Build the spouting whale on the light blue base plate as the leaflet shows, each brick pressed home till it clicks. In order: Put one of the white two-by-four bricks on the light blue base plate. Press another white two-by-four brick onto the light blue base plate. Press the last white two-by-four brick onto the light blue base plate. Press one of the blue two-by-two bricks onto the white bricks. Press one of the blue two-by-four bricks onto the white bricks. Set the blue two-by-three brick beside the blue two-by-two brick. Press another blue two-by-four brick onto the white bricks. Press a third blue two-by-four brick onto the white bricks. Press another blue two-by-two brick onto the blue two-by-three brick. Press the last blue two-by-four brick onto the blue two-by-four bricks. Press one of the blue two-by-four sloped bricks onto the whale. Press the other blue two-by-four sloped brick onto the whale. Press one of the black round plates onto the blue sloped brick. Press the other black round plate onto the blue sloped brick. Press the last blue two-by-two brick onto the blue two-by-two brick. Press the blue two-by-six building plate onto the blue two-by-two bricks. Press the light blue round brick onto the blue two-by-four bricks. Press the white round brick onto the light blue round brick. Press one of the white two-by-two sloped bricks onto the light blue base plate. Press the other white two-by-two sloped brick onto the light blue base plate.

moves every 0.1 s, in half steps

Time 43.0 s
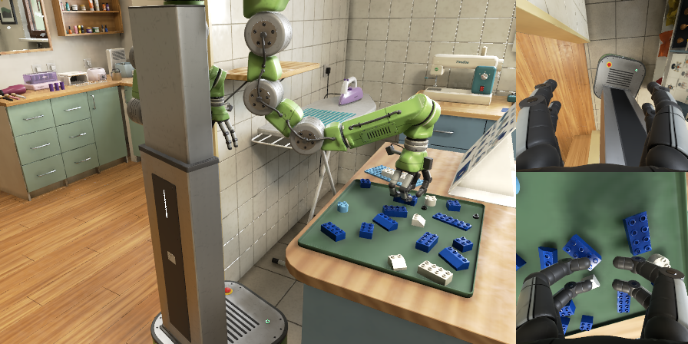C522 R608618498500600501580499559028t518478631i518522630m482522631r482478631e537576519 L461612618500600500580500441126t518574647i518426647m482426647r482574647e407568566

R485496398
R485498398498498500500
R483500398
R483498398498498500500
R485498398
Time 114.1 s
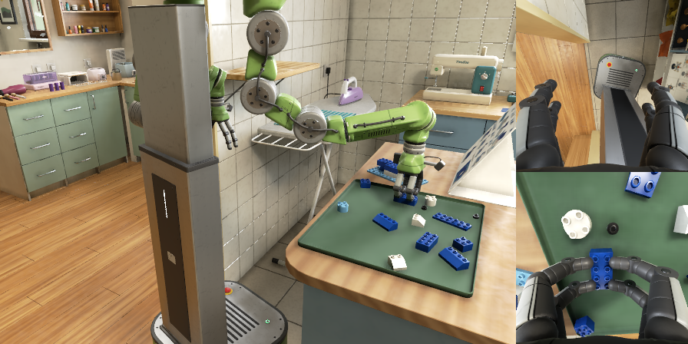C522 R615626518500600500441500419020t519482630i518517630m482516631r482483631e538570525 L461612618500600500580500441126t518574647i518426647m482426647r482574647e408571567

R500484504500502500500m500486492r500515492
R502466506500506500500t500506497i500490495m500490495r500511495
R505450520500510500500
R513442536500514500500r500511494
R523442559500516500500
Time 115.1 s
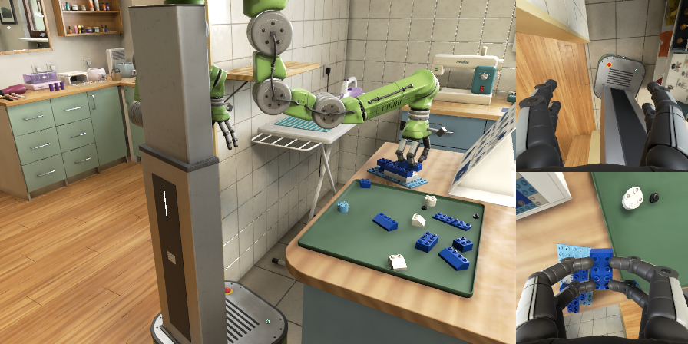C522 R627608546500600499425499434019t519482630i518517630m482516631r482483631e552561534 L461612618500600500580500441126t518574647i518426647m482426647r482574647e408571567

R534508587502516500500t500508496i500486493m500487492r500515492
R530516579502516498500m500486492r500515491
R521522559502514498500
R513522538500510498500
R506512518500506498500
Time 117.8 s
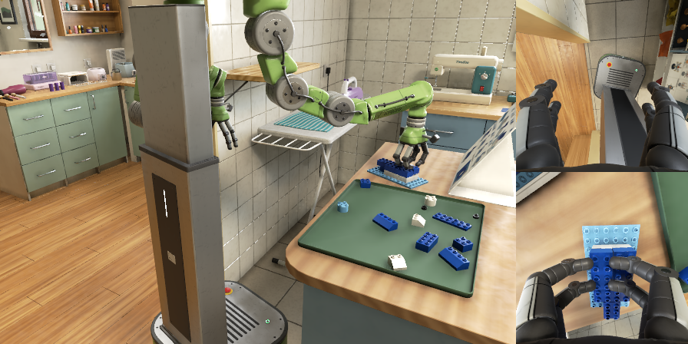C522 R633620565500600500417500445020t518482630i518517630m482516630r482483630e560562543 L461612618500600500580500441126t518574647i518426647m482426647r482574647e408571567

Rt500497500i500503500m500503500r500498500
Rr500498500
Rt500499500r500497500
Rm500502500
hold
R496498498
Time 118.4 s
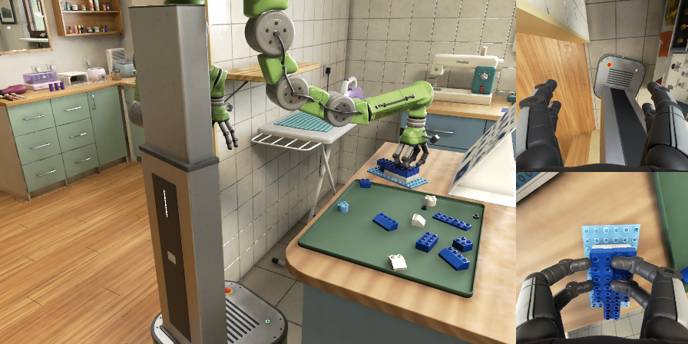C522 R633620565500600500416500445025t518479630i518520630m482519630r482480630e560562543 L461612618500600500580500441126t518574647i518426647m482426647r482574647e408571567

hold
hold
hold
R498492500
R498486500t501503500i500498500m500498500r500502500
R496488502t501505500i500496500m500495500r500505500
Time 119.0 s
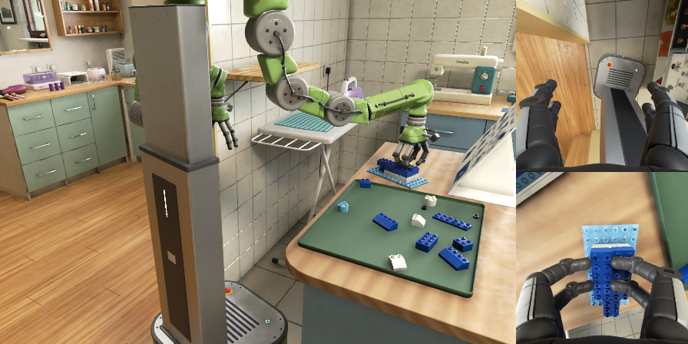C522 R633619565500600500416500445024t518480630i518520630m482519630r482480630e559562543 L461612618500600500580500441126t518574647i518426647m482426647r482574647e408571567

Ri500496500
Rt500504500i500496500m500495500r500505500
R498500500i500496500m500495500r500505500
R498504500t500503500i500496500m500495500r500505500
R496506500t500503500i500496500r500504500
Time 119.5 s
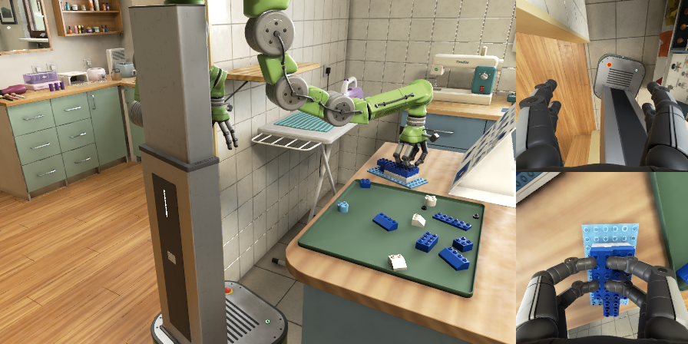C522 R633619565500600500416500445012t519486630i518514630m482512630r482488630e559562543 L461612618500600500580500441126t518574647i518426647m482426647r482574647e408571567

R496512500t500503500i500496500
R498518500t500499500i500500501r500500501
R496526498t500506496i500489494m500489494r500511494
R496534498t500513492i500480487m500479486r500521486
R496540498t500516490i500477484m500477483r500523483
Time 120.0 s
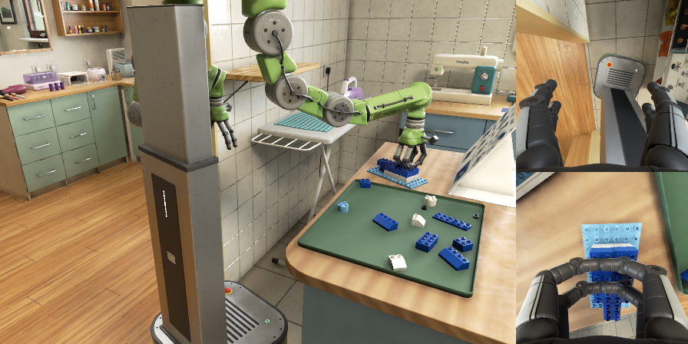C522 R633621566501600500416501445000t519493625i518505625m482506626r482494626e560563543 L460612618500600500580500441126t518574647i518426647m482426647r482574647e408571567

R496544498t500511495i500484490m500481488r500519488
R496550498t500508497i500486493m500484492r500516492
R496558498t500506498i500488494m500486494r500514494
R496560498t500505499i500490496m500489496r500511496
R496556498t500504499i500492497m500490497r500510497
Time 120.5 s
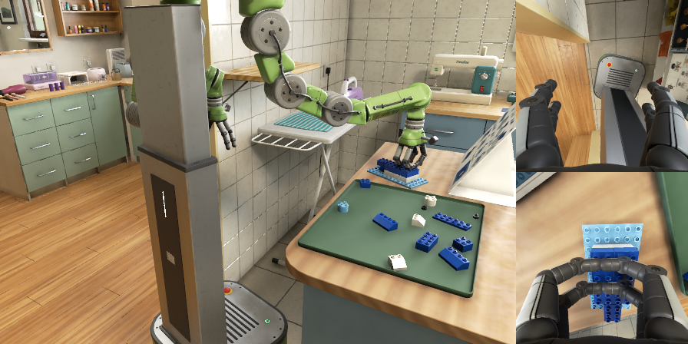C522 R633621566502600501416502445000t519494626i518505626m482506625r482494626e560563543 L459612618501600500580500441126t518574647i518426647m482426647r482574647e408571567

R496522498t500503500i500493498m500491498r500508498
R496488498i500494499m500492499
R496478498t500499501i500499500m500498500r500502500
R496478498t500491502i500510502m500508502r500492501
R494484498t500486504i500517503m500516503r500485502
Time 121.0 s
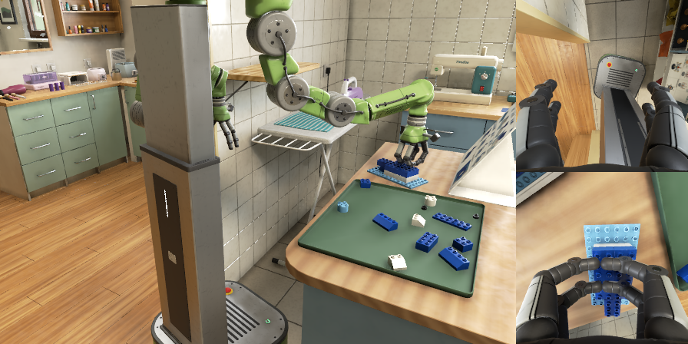C522 R633619566500600500417500445006t519487629i518509628m482509628r482490628e559562543 L462612618499600500580501441126t518574647i518426647m482426647r482574647e408571567

Rt500488503r500486503
R496496500
Rt500498500r500496501
Rm500502500r500498500
Ri500501500
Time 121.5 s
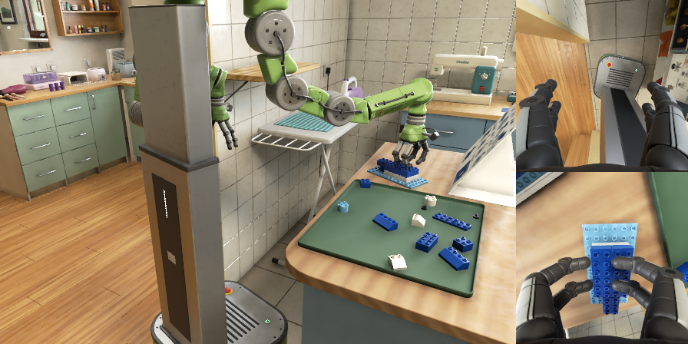C522 R633618565500600500416500445027t519478631i518521630m482522631r482478631e559562543 L461612618500600500580500441126t518574647i518426647m482426647r482574647e408571567

R498500500
R498500500
hold
hold
hold
R490490496500484500500
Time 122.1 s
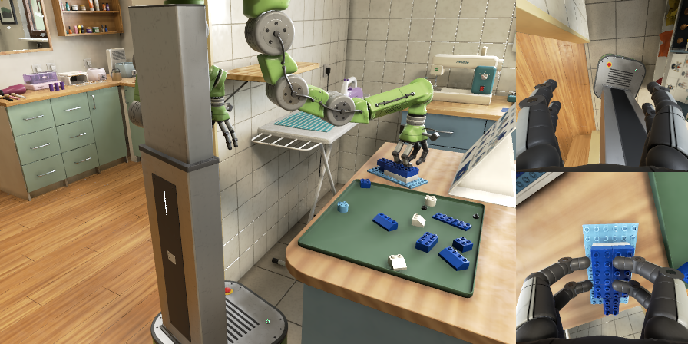C522 R633618566500600500416500445028t519478631i518522630m482522631r482478631e560562543 L461612618500600500580500441126t518574647i518426647m482426647r482574647e408571567

R478482489500466500500
R460482481500460500500
R445486475500460500500
R429492468500462500500
R421498464500462502500
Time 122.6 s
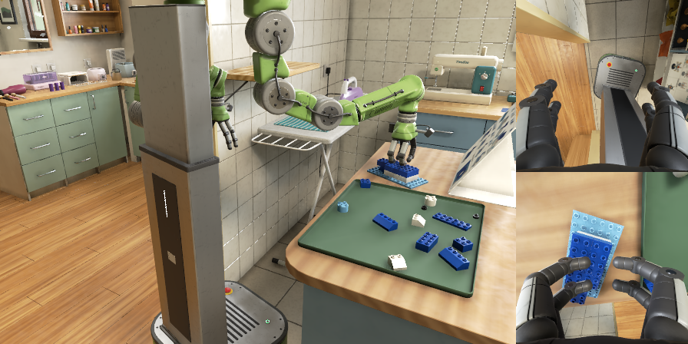C522 R621615560501600500440500420028t519478631i518522630m482522631r482478631e548565539 L461612618500600500580500441126t518574647i518426647m482426647r482574647e408571567

R419504462500460502500
R419510462500460502500
R423516466500460502500
R431520470498462502500
R447522477498466502500
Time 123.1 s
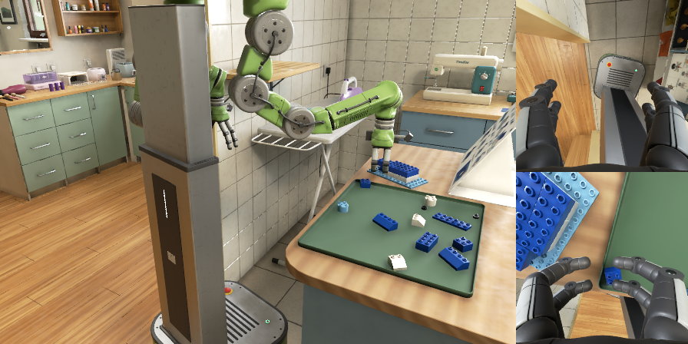C522 R602617551500600500471500404028t519478631i518522630m482522631r482478631e527569532 L461612618500600500580500441126t518574647i518426647m482426647r482574647e408571567

R464520483500472502500
R484512492500484500500
hold
hold
R500500500
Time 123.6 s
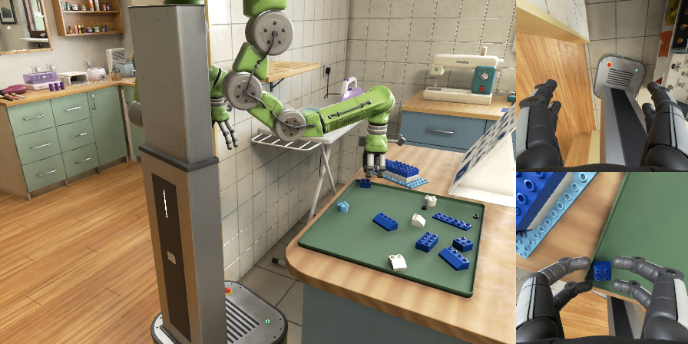C522 R596621548500600500487500401028t519478631i518522630m482522631r482478631e522570530 L461612618500600500580500441126t518574647i518426647m482426647r482574647e408571567

R498502500
R498512500
R498522500
R498522500
R500516500
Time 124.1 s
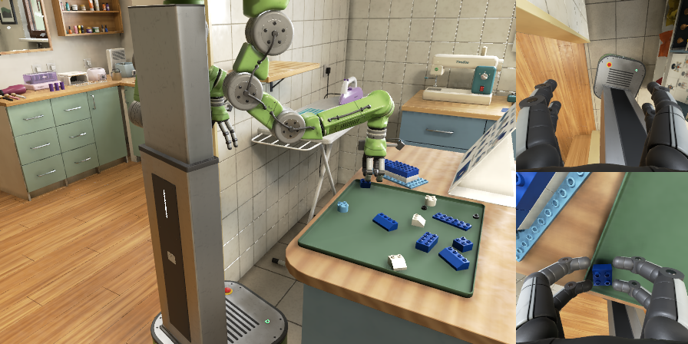C522 R596624548500600500487500401028t519478631i518522630m482522631r482478631e522572530 L461612618500600500580500441126t518574647i518426647m482426647r482574647e408571567

R500512500
R498508498t500503500i500497500m500497500r500503500
R498504498t500506500i500495500m500495500r500505500
R498502500m500495500r500505500
Ri500495500m500495500r500505500
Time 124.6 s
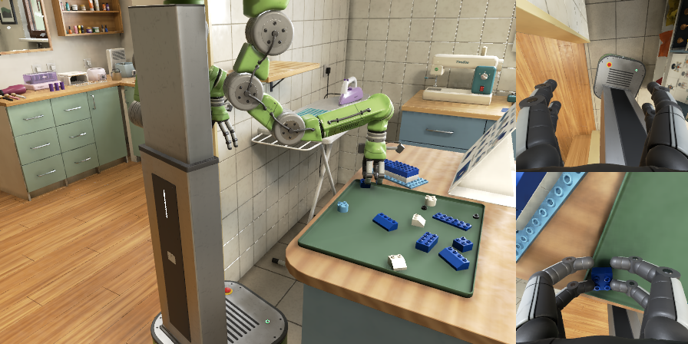C522 R596627548500600500487500401019t519483631i518518630m482518631r482482631e521572530 L461612618500600500580500441126t518574647i518426647m482426647r482574647e408571567

Rt500502500i500495500m500495500r500505500
Rt500502500m500499500r500501500
Rt500499499i500499499m500498499r500502499
R500500500t500501497i500496497m500493496r500507496
R500484500t500505496i500491494m500488493r500512493
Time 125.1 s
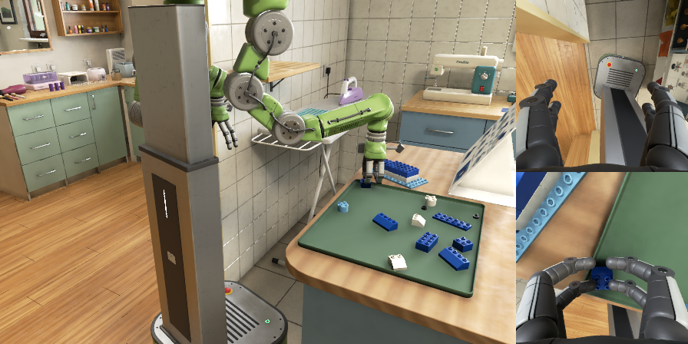C522 R596626548500600500487500401012t519485630i518513629m482517631r482484631e521572530 L461612618500600500580500441126t518574647i518426647m482426647r482574647e408571567

R502466502500502500500t500507496i500488494m500485492r500515492
R512456518500520500500i500492496m500485492r500515492
R525456537500538500500
R539460555500546500500t500499501i500501501m500487494r500513494
R548466567500548500500t500496504i500509506m500496500r500503500
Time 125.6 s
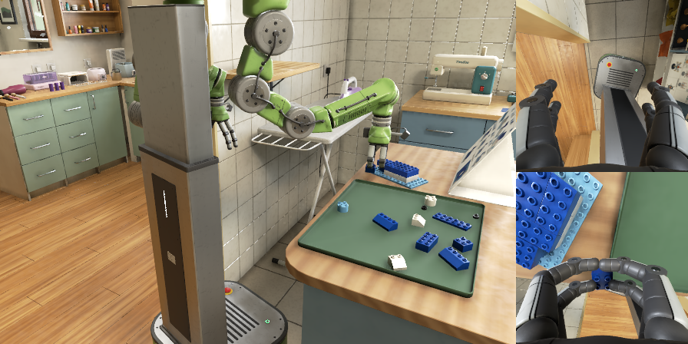C522 R601616555500600500464500407000t519490627i518504625m482517631r482484631e529569533 L461612618500600500580500441126t518574647i518426647m482426647r482574647e408571567

R554472573500548500500i500509506r500504500
R554478573500548500500m500495499
R550486571500548500500r500505498
R544494565502546498500m500495498
R535502549502540498500m500494497r500506497
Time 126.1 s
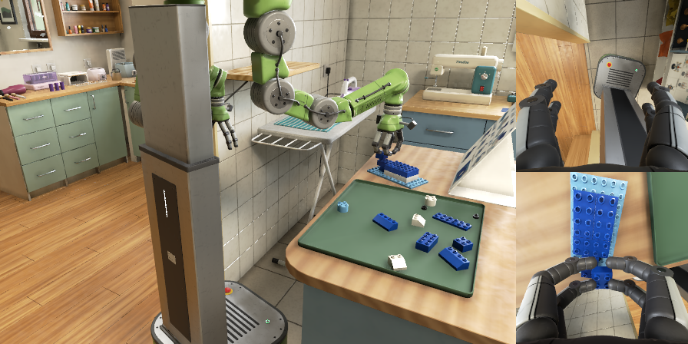C522 R617612576499600499424499435010t519487630i518513631m482516632r482484632e547565544 L461612618500600500580500441126t518574647i518426647m482426647r482574647e408571567

R523508533502534498500
R510506516502520498500m500493497r500507496
R502502504r500508496
Rm500492496
Rr500509496
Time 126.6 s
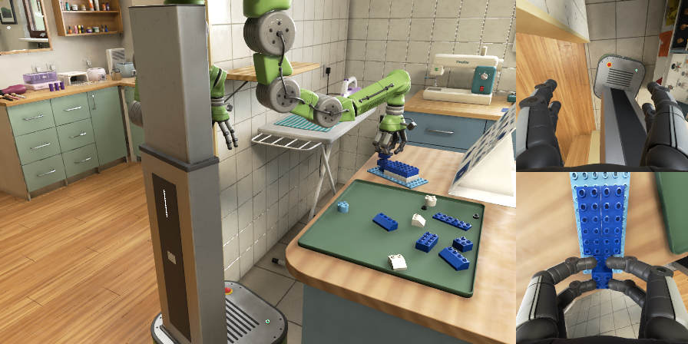C522 R619613580500600500416500445010t519487630i518513631m482516632r482484632e551564547 L461612618500600500580500441126t518574647i518426647m482426647r482574647e408571567

Rm500491495r500509495
Rr500510495
R498500500m500490495
R498504500m500490494r500511494
R498508498m500489494
R498508498
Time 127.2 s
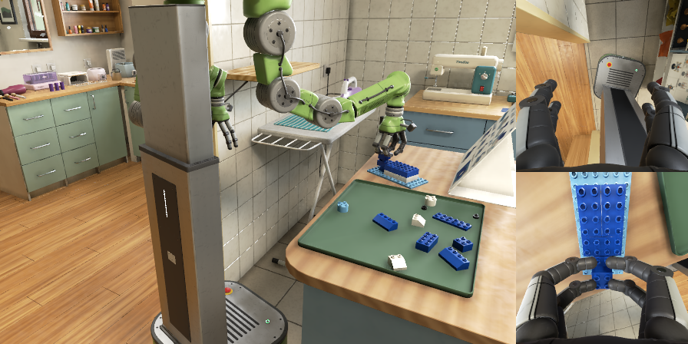C522 R619615580500600500417500445010t519487630i518513631m482516632r482484632e551565547 L461612618500600500580500441126t518574647i518426647m482426647r482574647e408571567

R498504500m500488493r500512493
R498502502
Rm500487493r500513492
R496500498m500487493
R498502496m500486492r500514492
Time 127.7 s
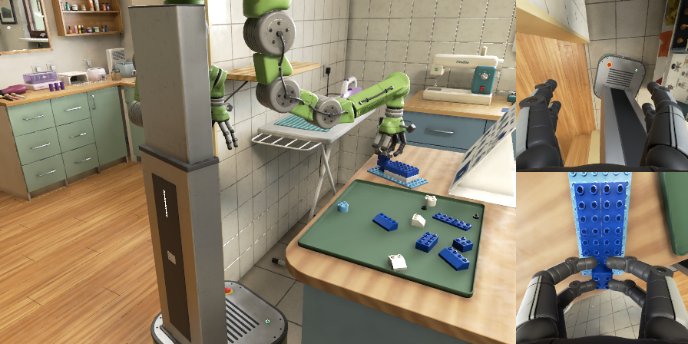C522 R619615580500600500417500445010t519487630i518513631m482516632r482484632e550565547 L461612618500600500580500441126t518574647i518426647m482426647r482574647e408571567

hold
R500500498m500485492r500515492
R500500500r500515491
R498502502m500484491r500516491
R496502500
R496506498r500517490
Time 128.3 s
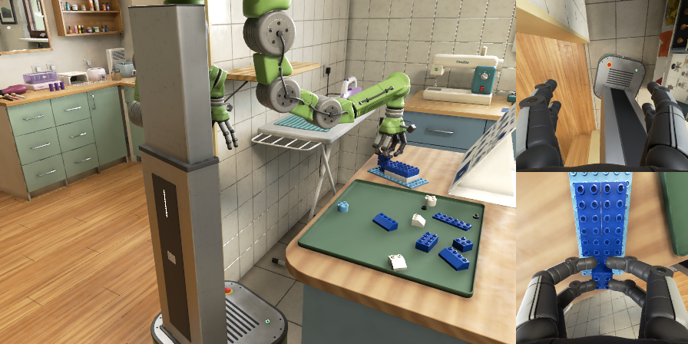C522 R619615580500600500417500445010t519487630i518513631m482516632r482484632e550565547 L461612618500600500580500441126t518574647i518426647m482426647r482574647e408571567

R498516496m500483490
R498526496
R500532494m500482490r500518490
R500534492
R498534492m500480491
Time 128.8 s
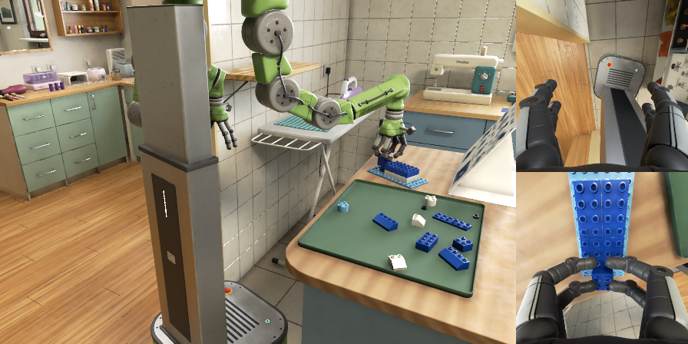C522 R619617580501600501417501445010t519487630i518513631m482517629r482484630e551566547 L460612618500600500580500441126t518574647i518426647m482426647r482574647e408571567

R498522494t500493500i500508500m500487494r500512493
R498504498t500487501i500513500m500494496r500505495
R498494500t500485501i500515500m500500497r500499496
Rt500490500i500511500m500503497r500497497
R498492500m500505499r500495499
